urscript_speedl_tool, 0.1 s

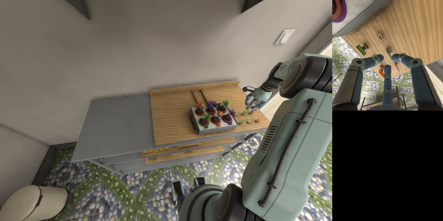R 543 554 464, -2 100 0, 78 1 63, 23, tips 0 -19 147, 17 10 147, -16 10 147. Base. Camera 668, 0 79 61, 100 0 0

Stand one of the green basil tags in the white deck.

speedl(in_tool([-0.020, 0.015, 0.088, 0.00, 0.00, 0.00]), a=5)
rq_move(213)
set_thumb([0.000, 0.000, 0.000])
set_index([0.000, 0.000, 0.000])
set_middle([0.000, 0.000, 0.000])
set_base([0.000, 0.000, 0.00])
